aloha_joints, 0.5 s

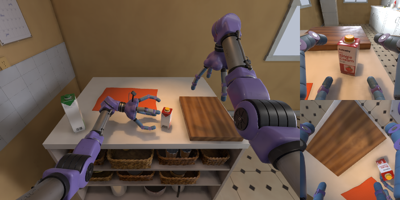R joints 83 -5 35 106 155 18, 792 -223 284, 6 -11 -99, -12 99 -11, 195, tips 0 -110 179, 109 0 179, 0 109 179, -109 0 179. L joints 46 7 46 -132 110 -168, 746 76 97, 8 -98 -19, -69 -19 70, 142, tips 0 82 179, 79 0 179, 0 -79 179, -79 0 179. Camera 107 13 633, 82 12 -57, 15 -99 0
[0.796, 0.118, 0.809, -2.301, 1.922, -2.939, 0.73, 0.000, 0.082, 0.179, 0.079, 0.000, 0.179, 0.000, -0.079, 0.179, -0.079, 0.000, 0.179, 1.448, -0.089, 0.617, 1.851, 2.707, 0.319, 1.00, 0.000, -0.110, 0.179, 0.109, 0.000, 0.179, 0.000, 0.109, 0.179, -0.109, 0.000, 0.179]

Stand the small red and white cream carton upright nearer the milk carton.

[0.806, 0.029, 0.754, -2.318, 1.823, -2.925, 0.66, 0.000, 0.077, 0.178, 0.074, 0.000, 0.179, 0.000, -0.074, 0.179, -0.074, 0.000, 0.179, 1.447, -0.089, 0.618, 1.851, 2.708, 0.318, 1.00, 0.000, -0.110, 0.179, 0.109, 0.000, 0.179, 0.000, 0.109, 0.179, -0.109, 0.000, 0.179]
